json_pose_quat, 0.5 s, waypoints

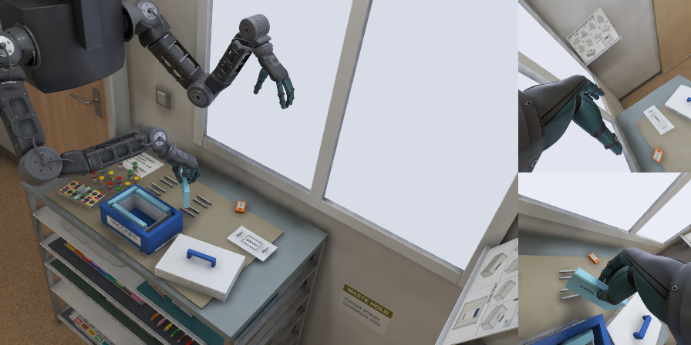R 371 142 197, 0 0 -100, 60 80 0, 13, tips 15 33 124, 24 61 125, 7 61 125, -10 42 56. L 546 342 526, 0 0 -100, -100 0 0, 96, tips 15 12 123, 21 -106 124, 4 -106 125, -13 -107 122. Base. Camera 1332 -798 1270, -45 66 -60, 77 63 11
{"right": {"position": [0.371, 0.142, 0.197], "rotation": [0.002, -0.319, -0.948, -0.001], "gripper": 0.013, "thumb": [0.015, 0.033, 0.124], "index": [0.024, 0.061, 0.125], "middle": [0.007, 0.061, 0.125], "ring": [-0.010, 0.042, 0.056]}, "left": {"position": [0.546, 0.342, 0.526], "rotation": [0.001, 0.707, -0.707, 0.000], "gripper": 0.096, "thumb": [0.015, 0.012, 0.123], "index": [0.021, -0.106, 0.124], "middle": [0.004, -0.106, 0.125], "ring": [-0.013, -0.107, 0.122]}, "base": [0.000, 0.000, 0.000]}

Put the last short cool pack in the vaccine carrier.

{"right": {"position": [0.387, 0.040, 0.209], "rotation": [0.001, -0.610, -0.792, -0.001], "gripper": 0.001, "thumb": [0.017, 0.050, 0.118], "index": [0.023, 0.052, 0.122], "middle": [0.006, 0.051, 0.121], "ring": [-0.010, 0.041, 0.056]}, "left": {"position": [0.546, 0.342, 0.525]}}
